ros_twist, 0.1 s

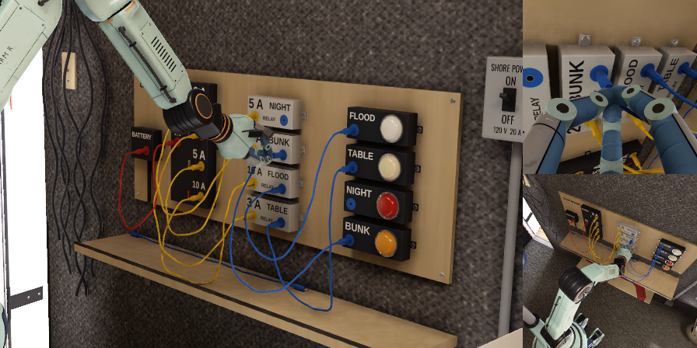R 629 49 307, 87 29 -40, -47 24 -85, 0, tips 0 -2 146, 6 4 148, -4 5 148. Base. Camera -320 -1475 583, 52 84 -18, 85 -52 2

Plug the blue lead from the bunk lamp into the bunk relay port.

twist: {linear: {x: 0.034, y: 0.011, z: 0.003}, angular: {x: 0.00, y: 0.00, z: 0.00}}
gripper: {position: 0.072}
thumb: {thumb_x: 0.000, thumb_y: 0.000, thumb_z: 0.000}
index: {index_x: 0.000, index_y: 0.000, index_z: 0.000}
middle: {middle_x: 0.000, middle_y: 0.000, middle_z: 0.000}
cmd_vel: {linear: {x: -0.004, y: -0.001}, angular: {z: 0.00}}
